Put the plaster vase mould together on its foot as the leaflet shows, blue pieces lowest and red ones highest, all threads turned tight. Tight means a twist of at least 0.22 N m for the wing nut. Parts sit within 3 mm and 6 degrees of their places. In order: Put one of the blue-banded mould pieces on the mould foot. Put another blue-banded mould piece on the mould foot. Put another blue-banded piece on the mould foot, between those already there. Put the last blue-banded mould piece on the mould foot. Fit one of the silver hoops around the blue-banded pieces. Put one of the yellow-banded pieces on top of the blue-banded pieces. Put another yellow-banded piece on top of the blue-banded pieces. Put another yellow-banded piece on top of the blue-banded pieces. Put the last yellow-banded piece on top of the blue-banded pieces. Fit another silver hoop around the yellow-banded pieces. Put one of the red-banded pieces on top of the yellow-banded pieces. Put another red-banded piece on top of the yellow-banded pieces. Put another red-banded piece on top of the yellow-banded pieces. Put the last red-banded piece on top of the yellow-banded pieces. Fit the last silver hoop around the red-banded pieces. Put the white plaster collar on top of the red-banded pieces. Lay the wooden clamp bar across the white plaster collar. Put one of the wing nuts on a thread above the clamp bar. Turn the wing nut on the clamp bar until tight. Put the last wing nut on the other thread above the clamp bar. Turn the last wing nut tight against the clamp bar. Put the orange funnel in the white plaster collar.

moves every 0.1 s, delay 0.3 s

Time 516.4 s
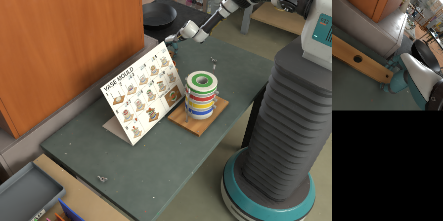C546 R510786637495600497421498561047t515516625i524577626m506577625r490543556l478542551e597688619

Rt500489499r500498507l501498506
Rl500500503
Rr500500504l500500503
R501497498t501501500m500499500r500500503l500499503
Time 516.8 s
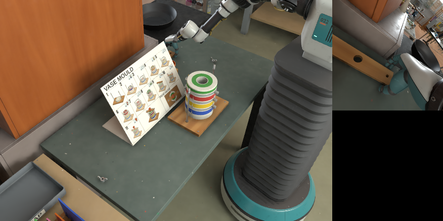C546 R510786637495600497421498561065t515506625i524586626m506586625r490541559l478541554e597688619

Rt501508501i500498500m500497500r500500502l501499502
Rt501513501i499496500m500495500r500500498l501500499
Rt500514500i499495500m500495499
Rt499499500i500502500m500502500r500500501l500500501
Rm500504500r500500502l500500502
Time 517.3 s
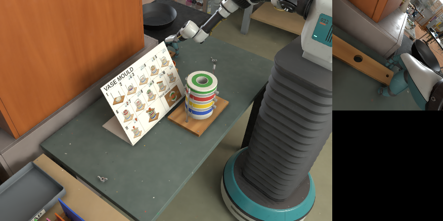C546 R510786637495600497421498561064t515506624i524586626m506585625r490540565l479539559e597688619

Rt499491500
R500497497t500493500i500502500m500503500r500500501l500500501
R494495490502500498500t500494500
R487494481503500496500t500497500
